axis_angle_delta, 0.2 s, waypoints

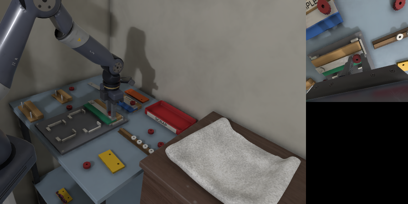R 418 -286 59, 0 0 -100, -64 -77 0, 25. Camera -380 -543 652, 84 9 -53, 17 -98 10

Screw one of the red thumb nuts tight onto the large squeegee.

position: 0.0 0.0 -0.2; rotation: 0.00 0.00 -1.00 52.0; gripper: 0.0
